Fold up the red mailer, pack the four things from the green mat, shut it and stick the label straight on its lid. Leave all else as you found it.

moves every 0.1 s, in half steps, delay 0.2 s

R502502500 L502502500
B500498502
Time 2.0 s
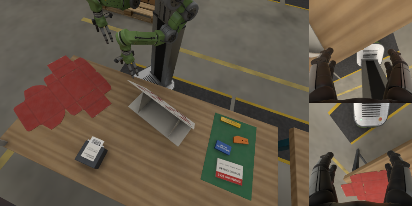C563 R419687477500600500559500419126t518426647i518574647m482574647r482426647e469653529 L467704416500600500441500581126t518574647i518426647m482426647r482574647e532661452

B502492506
R500502502 B504483513
B505474520
B507466527
B509459532
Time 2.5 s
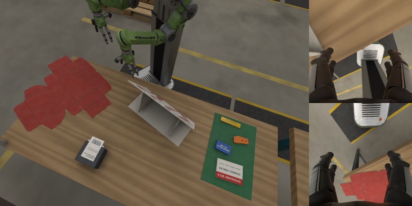C563 R417687477500600500561501420126t518426647i518574647m482574647r482426647e466653531 L467704417500600501439499579126t518574647i518426647m482426647r482574647e530661455

B511452537
L498502502 B512446542
B514442546
B515438549
B515436551
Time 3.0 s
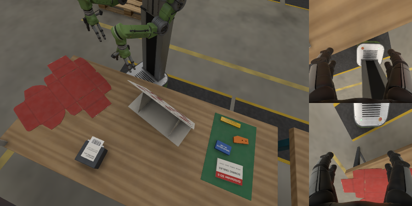C563 R402687481500600500570500429126t518426647i518574647m482574647r482426647e445653539 L458704428500600500429500571126t518574647i518426647m482426647r482574647e518661472

B516434552
B516434552
B516434552
B515436551
B514439548
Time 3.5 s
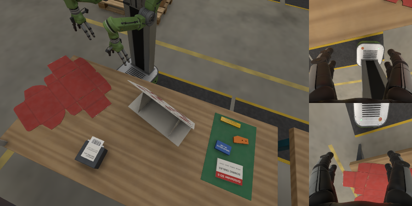C563 R380687482500600500582500443126t518426647i518574647m482574647r482426647e412653547 L445704441500600500417500556126t518574647i518426647m482426647r482574647e496661494

B513444544
B512449540
B510455536
B508462530
B506470524
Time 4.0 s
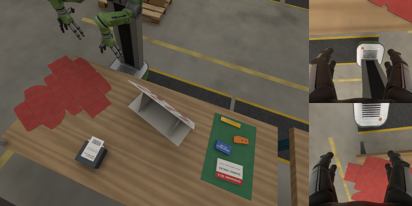C563 R360687480500600500591500458126t518426647i518574647m482574647r482426647e381653549 L432704449500600500409500542126t518574647i518426647m482426647r482574647e473661511

B505478517
B503486511
hold
hold
hold
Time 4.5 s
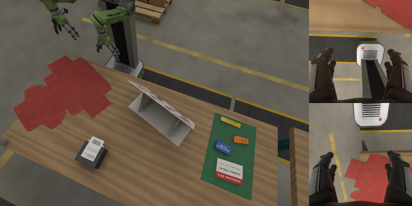C563 R353687477500600500593500464126t518426647i518574647m482574647r482426647e366653548 L426704452500600500407500536126t518574647i518426647m482426647r482574647e461661518

hold
hold
hold
R492506503500500502500 L502504496498502498500t500499500i500501500m500501500r500499500
R459518505500502518500t500506500i500494500m500494500r500506500 L528512469488506486500t500494500i500506500m500506500r500494500
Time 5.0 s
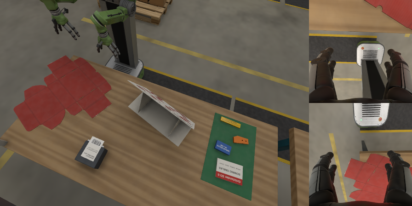C563 R353687477500600500593500464126t518426647i518574647m482574647r482426647e366653548 L427704452500600500407500536126t518574647i518426647m482426647r482574647e461661518

R423532507500504534500t500512500i500489500m500489500r500511500 L554520438475512475500t500488500i500512500m500512500r500488500
R403534506501504542500t500511500i500489500m500489500r500511500 L566518419468516468500t500488500i500512500m500512500r500488500
R397528505498504546500t500509499i500489499m500489499r500511499 L567512414466518466500t500491500i500511500m500511500r500489500
R395520505496502550500t500506500i500489500m500489500r500511500 L563502413464520463500t500494500i500511500m500511500r500489500
R393512503496500552500t500505500i500489500m500489500r500511500 L559494413464524461500t500495500i500511500m500511500r500489500
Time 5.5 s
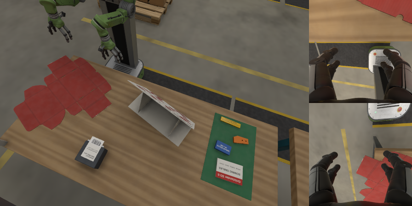C563 R336692479477597501590521462109t518438647i518562647m482562647r482438647e366658549 L437707438517597483412523542107t518562647i518438647m482438647r482562647e460663517

R391502499493498556500t500505500i500488500m500488500r500512500 L553484410463526459500t500495500i500511500m500511500r500489500
R392494493491496557500t500507500i500489500m500489500r500511500 L548476407463528459500t500494500i500511500m500511500r500489500
R397484485488492561500t500508500i500489500m500489500r500511500e506524521 L538468406463532457500t500492500i500511500m500511500r500489500
R402474478484486563500t500509500i500488500m500488500r500512500 L530462405463534455500t500492500i500512500m500512500r500488500
R415464469482480564500t500509500i500488500m500488500r500512500 L518456405461540455500t500491500i500512500m500512500r500488500
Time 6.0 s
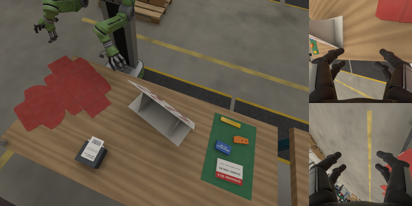C563 R307693478436577496572557461082t518447647i518546647m482546647r482454647e367669551 L452703414539577449437563546082t518553647i518454647m482454647r482546647e459668514

R428458459480474564500t500509500i500488500m500488500r500512500 L501450407461544453500t500491500i500512500m500512500r500488500
R451458454479468558500t500509500i500488500m500488500r500512500 L480450415464548451500t500491500i500512500m500512500r500488500
R474460448480464552500t500510500i500488500m500488500r500512500 L463452421466552449500t500490500i500512500m500512500r500488500
R496466447482460544500t500512500i500494500m500494500r500506500 L444460431468556450500t500488500i500506500m500506500r500494500
R515472443483456540500t500512500i500495500m500495500r500505500 L427468441470558450500t500488500i500505500m500505500r500495500
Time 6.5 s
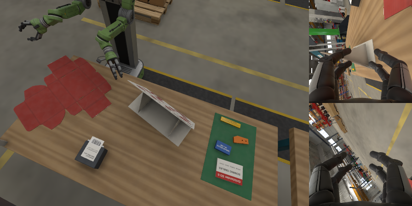C563 R288682467410533471543582461051t518461647i518529647m482529647r482471647e369675557 L452689388538538416487592536051t518539647i518471647m482471647r482529647e458673512

R535480442485450536500t500509500i500499500m500499500r500501500 L413482457474560450500t500491500i500502500m500502500r500498500
R556490438488444533500t500506498i500488497m500488497r500512497 L405494470478562451500t500494498i500512497m500512497r500488497
R574504441491438527500t500502500i500499500m500499500r500501500 L399510486481564455500t500497500i500501500m500501500r500499500
R585514448493438521500t500503499i500496499m500496499r500504499 L401522500485560460500t500496499i500504499m500504499r500496499
R583524462498446516500t500509498i500492497m500492497r500509497 L420524508490548469500t500498501i500495501m500495501r500505501
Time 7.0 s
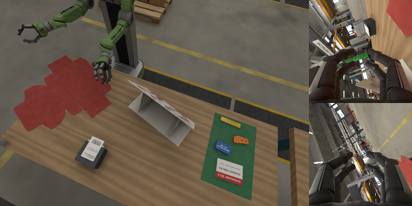C563 R295675451426500433530589466027t518476646i518519646m482519646r482481646e372678563 L430683375499508400540591507026t518524646i518482646m482482646r482518646e457675510

R570522472501456510500t500502501i500503501m500503501r500497501 L441520507493536477500
R549510476501468510500r500495501 L448506494494528485500
R534496472501476512500 L446492479493526489500
R536478452502474520500t500499500 L432478465492530487500
R549464431503466529500 L417474456490534483500e477460425
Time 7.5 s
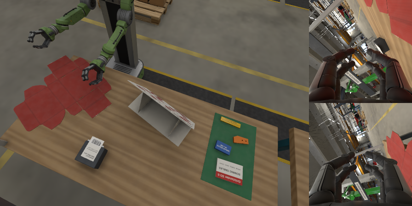C563 R313678441456492410530593477025t518479647i518520646m482520646r482480646e375681566 L411686375466504406558579482027t518522647i518478646m482478646r482521646e456671506

R560460421504458535500e486496468 L407474450493538477500e473450410
R564464421505454539500e470506436 L406478448497542471500
R568470424511450544500e465502427 L406482444502546464500e482452437
R571478428516448548500 L413486441508546455500
R566488438520450551500e476494453 L438488434517540446500e464376369
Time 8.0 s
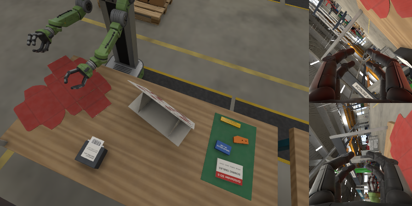C563 R327669422491488401508599487027t518478647i518522647m482522647r482478646e369681554 L387679363439508421562566458028t518522647i518478647m482478647r482522646e450661486

R557498449526452552500e477496455 L466486435524532438500e463356371
R541510459532452554500 L503478440529522431500e469376387
R526518471537454557500 L538472440529510427500e470398398
R502520486541460559500e469480444 L567452446527498431500e476402414
R482524502545468560500e476482453 L580448459524490438500e478414431
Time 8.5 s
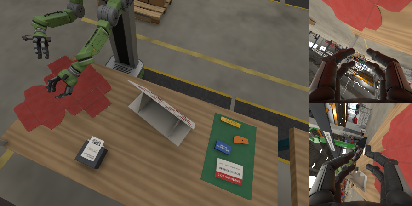C563 R343669407533515407465594503027t518478647i518522647m482522647r482478646e359679535 L377677347434553446575538446028t518522647i518478647m482478647r482522647e441637457

R458518515549472560500e476478453 L559460477515490460500e485442456
R437508522551476559500e474470450 L525480493e491472479
R419498532551482557500
R408486541552486555500 L500500504500500498500
R407474549546494552500
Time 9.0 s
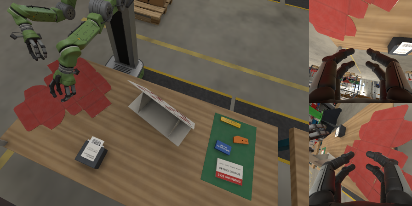C563 R334675411531566431421558520027t518478646i518522647m482522647r482478646e349670516 L390669339461579453587516454028t518522647i518478647m482478647r482522647e437621443

R413468552541498547500
R445476536527500529500
hold
R500502504
hold
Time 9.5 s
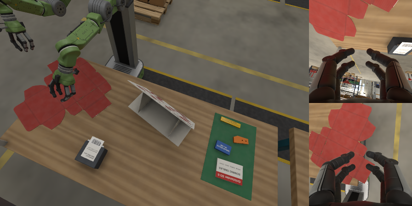C563 R313670422505591459406518529027t518478646i518522647m482522647r482478646e342656504 L390669339461579453587515454028t518522647i518478647m482478647r482522647e437621443

hold
hold
L501500504
R504502502 L503500506
hold
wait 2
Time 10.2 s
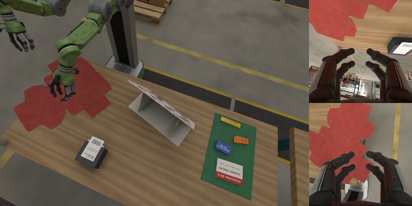C563 R314670422505591459406518529027t518478646i518522647m482522647r482478646e342656504 L390669339461579453587515454028t518522647i518478647m482478647r482522647e437621443

R502504502 L500502502
R502510502e499508496 L500510504e499506496
R502522502e499520496 L501522504e499520496
R502534502e499532496 L501536504e499532496
R502544502e499538496 L502544502e499538496
R502554502e500546498 L502554502e499544496
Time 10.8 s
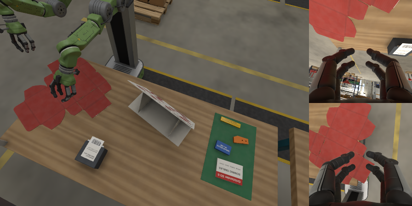C563 R314672422505591459406518529027t518478646i518522647m482522647r482478646e342658504 L390672339461579453587515454028t518522647i518478647m482478647r482522647e437623443

R500556502e500548498 L502556502e499546496
R500552502e500546498 L502552502e499546496
R502548502e499542496 L501546504e499544496
R502546502e499542496 L501544504e499542496
R502544502e499542496 L501544504e499540496
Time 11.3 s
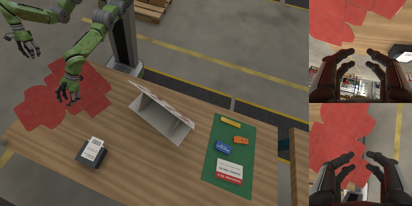C563 R314685422505591459406518529027t518478646i518522647m482522647r482478646e342671505 L390685339461579453587515454028t518522647i518478647m482478647r482522647e437636443

R502544502e499542496 L502544502e499540496
R502544502e499542496 L502544502e499540496
R502544502e499542496 L500544502e499540496
R500544502e499540496 L500544502e499540496
R500544502e499540496 L502544502e499540496
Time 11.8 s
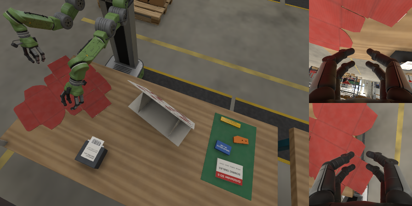C563 R314697422505591459406518529027t518478646i518522647m482522647r482478646e342683505 L390696339461579453587515454028t518522647i518478647m482478647r482522647e437647443

R500544502e499540496 L501542504e498540498
R502542502e499540496 L501542504e498540498
R502542502e499540496 L502540502e499538496
R502540500e499538496 L502540502e499538496
R502534500e497534494 L502534502e499534496
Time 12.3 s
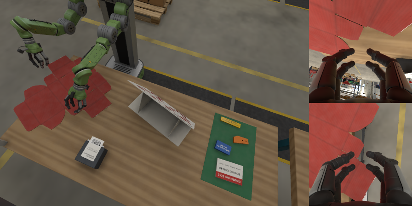C563 R314709422505591459406518529027t518478646i518522647m482522647r482478646e342694505 L390708339461579453587515454028t518522647i518478647m482478647r482522647e437659443

R502522502e497524494 L500524504e499524496
R500510502 Le499512496
R500502502
L502500502
hold
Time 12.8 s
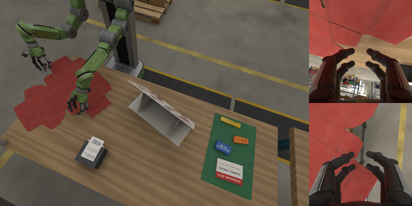C563 R314716422505591459406518529027t518478646i518522647m482522647r482478646e342702504 L390715339461579453587515454028t518522647i518478647m482478647r482522647e437667443

hold
R483506488 L496510500508500497500
R467508476500500502500e488490486 L490514499519500492500e481456457
R458510469 L486514496523502491500
R463512473 L490514499521502493500
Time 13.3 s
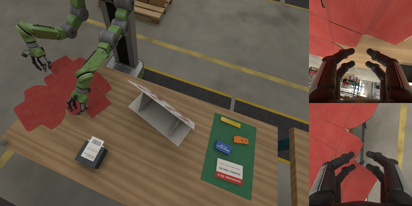C563 R313716421505591459406518529027t518478646i518522647m482522647r482478646e341701503 L390715339462581455588516454028t518522647i518478647m482478647r482522647e437665442

R472510482 L496508503515500494500
R481510490e493494493 L501506512509500495500e492496487
R483508490
R487506492 L505504511
hold
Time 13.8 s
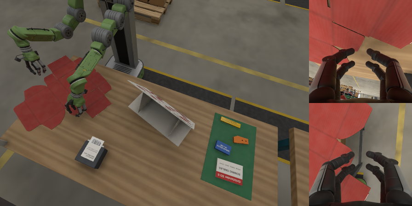C563 R304718414504591459406517529027t518478646i518522647m482522647r482478646e337698499 L387718338467589468588517456028t518522647i518478647m482478647r482522647e432654432

R500504500
hold
hold
hold
R500508502500502500500e499496496 L503506510502500500500e498482498
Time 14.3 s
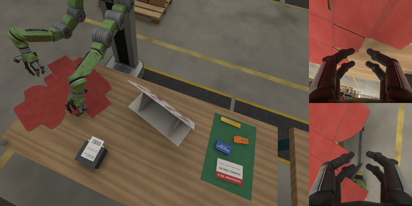C563 R302719413504591459406517529027t518478646i518522647m482522647r482478646e336697498 L388718339467589469588517456028t518522647i518478647m482478647r482522647e432656432

R498516500
R500516502e497512496 L503502510e500492500
Re497508496 L503502508e498498500
Le500498500
hold
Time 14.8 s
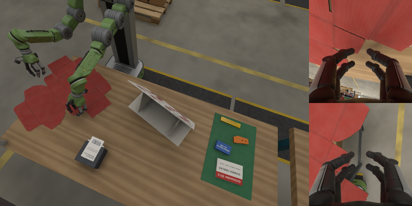C563 R302722413504591459406517530027t518478646i518522647m482522647r482478646e336698498 L388719340467590470588518456028t518522647i518478647m482478647r482522647e432653432

hold
hold
hold
R500514500498500500500 L501504508502500498500
R500526500498500498500 L501506510
R500522500
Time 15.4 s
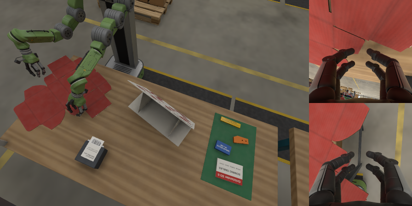C563 R302722413504591459406517530027t518478646i518522647m482522647r482478646e336699498 L388719340467590470588518456028t518522647i518478647m482478647r482522647e432653432

hold
L503500506
hold
hold
R502502502
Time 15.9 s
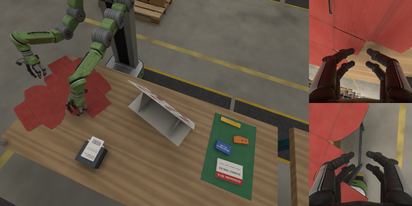C563 R302725413505591458406518530027t518478646i518522647m482522647r482478646e336700499 L387720340468590471588517456028t518522647i518478647m482478647r482522647e432655432

hold
L503502506
R501500504500500502500 L503502508e498490500
L503502508
hold
R502502502
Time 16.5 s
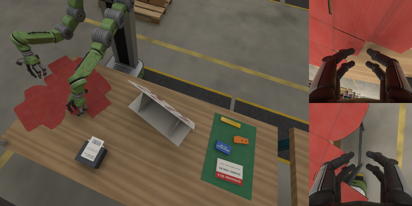C563 R302725413504591458406518530027t518478646i518522647m482522647r482478646e336700499 L388721340468590471588517456028t518522647i518478647m482478647r482522647e432655432

hold
hold
hold
L500502502494498503500e503580508
L501502506487498504500
L506506515485500506500
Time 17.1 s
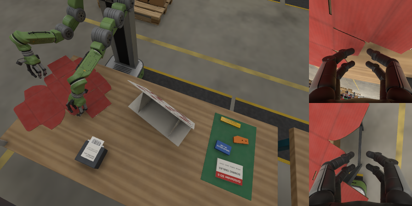C563 R302725413504591458406518530027t518478646i518522647m482522647r482478646e336700499 L387720340468590470588517456028t518522647i518478647m482478647r482522647e432654432

L504500513483500508500
L503502510483500508500
L501504508483500506500
L499502506485500506500
L499506506489500505500
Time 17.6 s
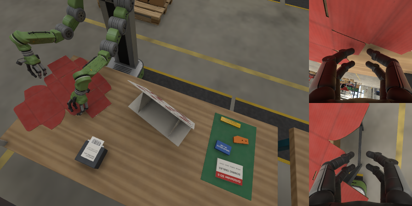C563 R302725413504591458406518530027t518478646i518522647m482522647r482478646e336700499 L388721342463583458588516455028t518522647i518478647m482478647r482522647e434682440

L501508504
L501512504
L501512504
L501512504
hold
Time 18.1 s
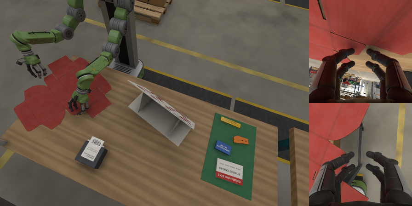C563 R302725413504591458406518530027t518478646i518522647m482522647r482478646e336700499 L388722342461579453587515454027t518521647i518478647m482478647r482522647e435689443

L500512502t501501500
hold
hold
L501510510
L502506520t501502501
L510504531504500499500
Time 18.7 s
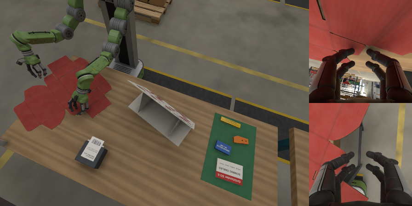C563 R302725413504591458406518530027t518478646i518522647m482522647r482478646e336700499 L388722342461579453587515454027t518521646i518478647m482478647r482522647e435690443

L521504541508500497500
L530504548512500497500
L536506553515500496500
L538506553515500496500
L538506553515500494500
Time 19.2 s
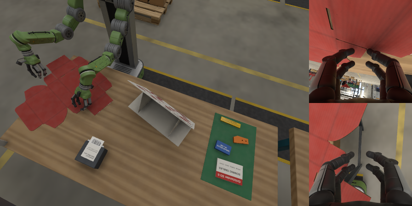C563 R302725413504591458406518530027t518478646i518522647m482522647r482478646e336700499 L392721351463582457588516454028t519522647i518478647m482478647r482522647e437695447

L538506553515502494500
L538506553517502494500
L540506553517500496500
L538506553515500496500
L526506537511500495500
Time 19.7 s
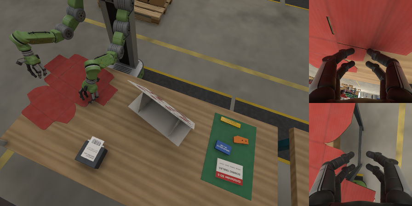C563 R302725413504591458406518530027t518478646i518522647m482522647r482478646e336700499 L401722365467588467588517456028t519522647i518478647m482478647r482522647e441700452

L512506516
hold
hold
L502504502
hold
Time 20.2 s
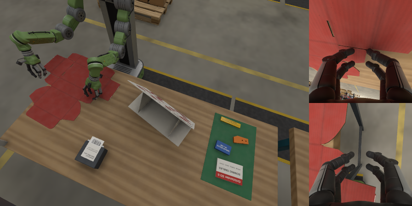C563 R302725413504591458406518530027t518478646i518522647m482522647r482478646e336700499 L406722371469591472589517457027t519521646i518478647m482478647r482522647e443702454

B499500500
Lt500503500 B497500500
B496500500
Lt500503501 B495500500
B494500500
B493500500
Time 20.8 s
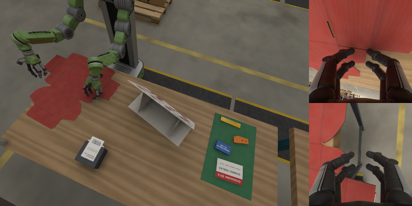C563 R302725414504591458406518530027t518478646i518522647m482522647r482478646e337700500 L406722372469591472589517457028t518522646i518478647m482478647r482522647e443702455

B493500500
B492501500
B491501500
Lt501501501 B490500500
B489500500
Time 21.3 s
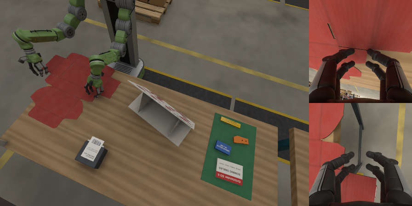C563 R304725417504591458406518530027t518478646i518522647m482522647r482478646e338700503 L407722375469591472589517457028t518523647i518478647m482478647r482522647e444702458

B489500500
B489500500
B489500500
B489500500
Lt500502500 B489500500
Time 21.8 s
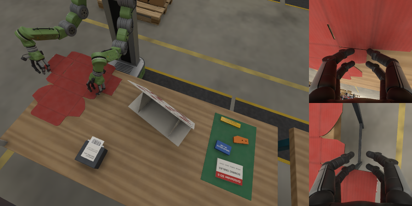C563 R306725423504591458406518530027t518478646i518522647m482522647r482478646e340700509 L410722381469591472589517457028t519522647i518478647m482478647r482522647e446702463

B489500500
B490500500
B490500500
B491500500
B491501500
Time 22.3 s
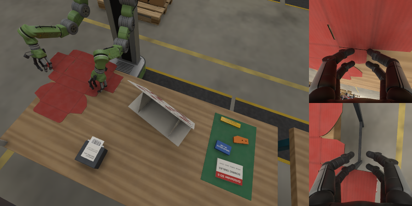C563 R308725428504591458406518530027t518478646i518522647m482522647r482478646e342700514 L412722386469591472589517457028t518522647i518478647m482478647r482522647e448702469

Lt501501500 B492501500
B493500500
B494500500
B495500500
Lt500501501 B496500500
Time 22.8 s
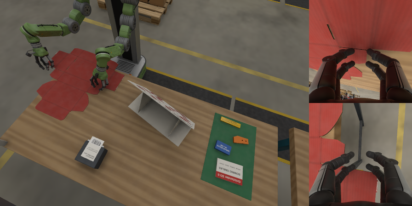C563 R310725432504591458406518530027t518478646i518522647m482522647r482478646e344700518 L414722390469591472589517457028t519522646i518478647m482478647r482522647e450702473

B497500500
hold
Lt500502501 B499500500
B499500500
B497500500
